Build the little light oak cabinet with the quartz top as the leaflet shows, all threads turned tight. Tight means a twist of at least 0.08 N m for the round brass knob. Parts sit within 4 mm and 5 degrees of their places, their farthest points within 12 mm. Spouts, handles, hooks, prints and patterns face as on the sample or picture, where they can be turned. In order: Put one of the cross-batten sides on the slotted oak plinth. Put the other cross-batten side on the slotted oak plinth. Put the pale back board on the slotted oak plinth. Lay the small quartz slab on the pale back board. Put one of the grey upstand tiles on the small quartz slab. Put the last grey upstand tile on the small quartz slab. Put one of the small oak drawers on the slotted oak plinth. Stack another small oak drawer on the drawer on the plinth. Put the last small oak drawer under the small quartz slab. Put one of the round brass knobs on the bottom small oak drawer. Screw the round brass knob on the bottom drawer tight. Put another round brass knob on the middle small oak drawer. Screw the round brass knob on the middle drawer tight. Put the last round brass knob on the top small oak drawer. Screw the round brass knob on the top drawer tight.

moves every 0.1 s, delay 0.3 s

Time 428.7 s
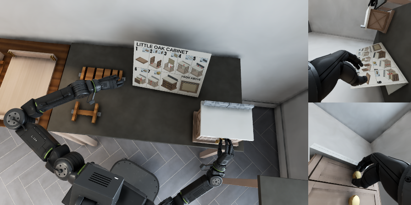C571 R593761291510501599536407497028t512519605i519559605m505560605r492534555l482533550e523804209 L459743365535571561407535512028t513481604i520441605m505440606r492466555l482467550e357725309

hold
R500500500t500507499i500496500m500495500
R500501501
R500501501500500501500t500506500i500496500m500495500
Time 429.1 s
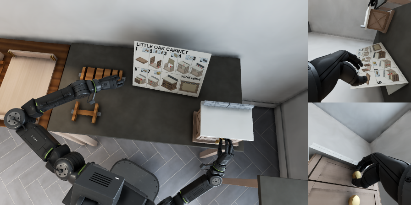C571 R593761291511500599537407496028t512519605i520559605m505560605r492534555l482533550e523804210 L460743365535571561407535512028t513481604i520441605m505440606r492466555l482467550e357725309

Rt500499500i500496500m500495500
Ri500496500
R500499499501500502500t501510497i499496499m500496498
R500500499501500503500t503529489i498489496m500487494r500500498l500500498
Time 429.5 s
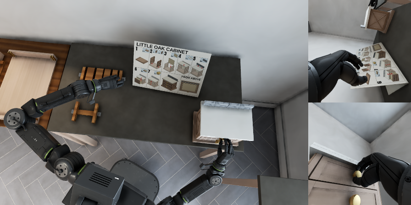C571 R593761292511500599537407496019t513524604i520556605m505555605r492534555l482533550e523804210 L460743365535571561407535512028t513481604i520441605m505440606r492466555l482467550e357725309

R500500499501500506500t505537482i497485494m499483491l501500498
R500500499501500509500t505539478i497483492m499481489r500500497
R499500499501500514500t506539476i497481491m499479488l501501498
R500500500502500517500t505538477m501480489r500500498l501500498
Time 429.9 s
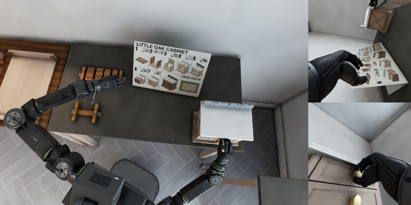C571 R593761292510500599539408496014t513526604i520552605m505553605r492534555l482533550e523804210 L460743365535571561407535512028t513481604i520441605m505440606r492466555l482467550e357725309

R500501500502500519500t504533481i498484493m499482490r500500498
R500501500502500520500t504534480m499481490r500500498l500500498
R500500500502500520500t502529485i499485494m501484492r500500498l500500498
R500500499502500520500t501526487i499486494m502485493r500500498
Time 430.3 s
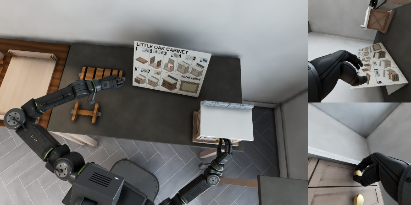C571 R593761292510500599551414495012t513528604i519551604m505554605r492534552l483533547e522804207 L460743365535571561407535512028t513481604i520441605m505440606r492466555l482467550e357725309

R500500499502500520500t500528486i499483493m504485493r500500498l500500498
R500499499502500520500t501531483i498482492m502483491r500501498
R500500499502500518500t501534480i497481492m501481490l500501499
R499500500502500512500t501534481i496483493m498481490r500501499l500501499
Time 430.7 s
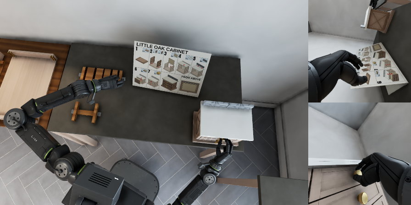C571 R593761292511500599570429493011t515529603i519553605m503553604r492534550l482533545e525803199 L460743365535571561407535512028t513481604i520441605m505440606r492466555l482467550e357725309

R499500500t503533482i497485494m496482491r500501499
Rt505532483i499484493l500501499
hold
Rt505530484i497486494r499501499
